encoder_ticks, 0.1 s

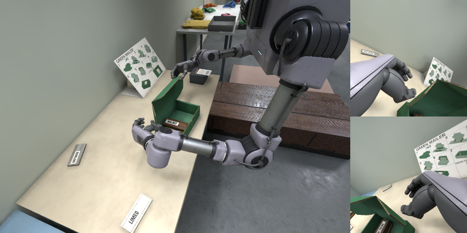R joints -31 35 130 47 -23 54, 399 -240 186, 33 85 -42, 94 -35 2, 29, tips 15 25 125, 22 69 126, 5 69 125, -13 69 121, -33 70 109. L joints 8 14 101 79 -63 16, 521 122 187, -11 -95 -30, -99 12 -4, 28, tips 15 -25 124, 22 -68 125, 5 -69 125, -13 -70 121, -33 -71 110. Torso joints 494. Base. Camera 335 651 714, 8 -72 -68, -100 -4 -7
1690,2447,3532,2588,1786,2667,29,15,25,125,22,69,126,5,69,125,-13,69,121,-33,70,109,2143,2205,3193,2947,1328,2232,28,15,-25,124,22,-68,125,5,-69,125,-13,-70,121,-33,-71,110,494,0,0,2048

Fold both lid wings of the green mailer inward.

1612,2327,3575,2385,1799,2766,29,15,25,125,23,69,126,5,69,125,-13,70,121,-33,70,109,2061,2212,3268,2924,1421,2286,29,15,-24,124,22,-69,125,5,-69,125,-13,-70,121,-33,-70,110,494,0,0,2048
